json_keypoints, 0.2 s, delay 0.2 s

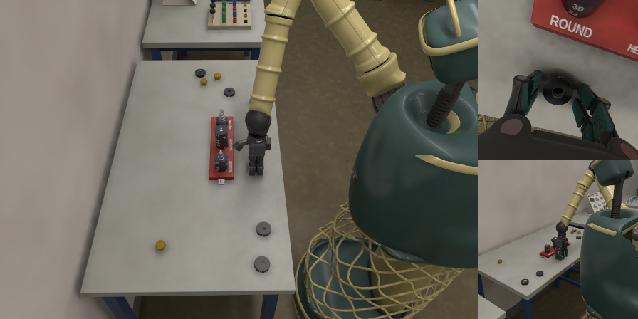R 515 -149 19, 0 0 -100, 10 -99 0, 66. Base. Camera 509 769 1153, 5 -64 -77, -100 -8 1
{"arm": {"points": [515.2, -148.9, 138.9, 510.5, -105.7, 19.1, 519.2, -191.4, 18.8]}, "base": [0.0, 0.0, 0.000]}

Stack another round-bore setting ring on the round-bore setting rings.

{"arm": {"points": [515.3, -148.7, 138.6, 512.1, -119.3, 18.7, 518.0, -177.3, 18.5]}}
